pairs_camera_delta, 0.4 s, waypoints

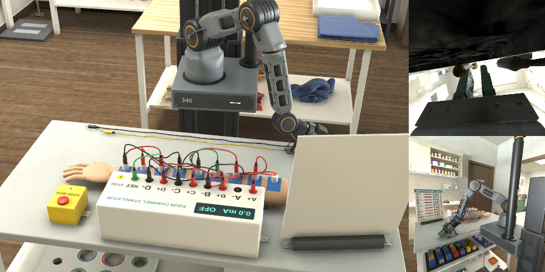R 411 43 1783, 85 46 26, 5 -55 83, 18. Base. Camera 1035, 0 -84 -54

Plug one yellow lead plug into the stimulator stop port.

position x=+0 y=+5 z=+3 rotation rx=-0.1 ry=+0.1 rz=+0.1 grip=-18 | base forward=+0 left=+0 turn_left=+0.0
